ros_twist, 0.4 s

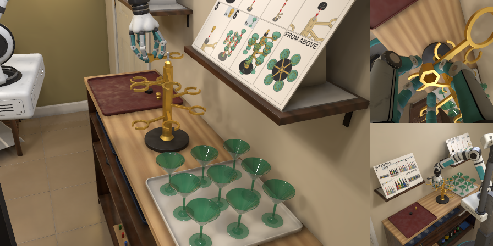R 525 244 1161, 15 -9 -98, 28 -95 13, 69, tips 0 -39 146, 21 -8 148, 26 36 146, -26 36 147, -20 -7 148. Base. Camera 351 -1014 1587, 21 85 -49, 97 -23 4

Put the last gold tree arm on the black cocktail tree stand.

twist: {linear: {x: 0.027, y: -0.079, z: 0.092}, angular: {x: 0.01, y: 0.01, z: -0.68}}
gripper: {position: 0.070}
thumb: {thumb_x: 0.000, thumb_y: 0.000, thumb_z: 0.000}
index: {index_x: 0.000, index_y: 0.000, index_z: 0.000}
middle: {middle_x: 0.000, middle_y: 0.000, middle_z: 0.000}
ring: {ring_x: 0.000, ring_y: 0.000, ring_z: 0.000}
little: {little_x: 0.000, little_y: 0.000, little_z: 0.000}
cmd_vel: {linear: {x: 0.000, y: 0.000}, angular: {z: 0.000}}
